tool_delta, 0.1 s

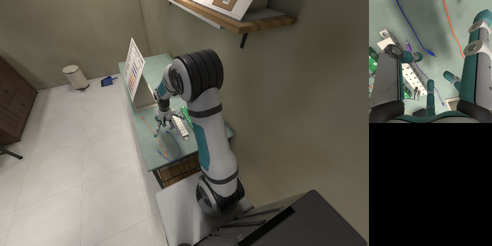R -115 696 545, 0 100 0, -63 0 77, 62, tips 0 -40 141, 109 -35 133, 23 32 141, -23 32 141, -113 -37 129. Base. Head -25 51. Camera 780, 0 78 63, 100 0 0

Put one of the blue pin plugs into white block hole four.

R500500500500500500501t500500500i504499496m501500501r500500500l500500500 B500500500
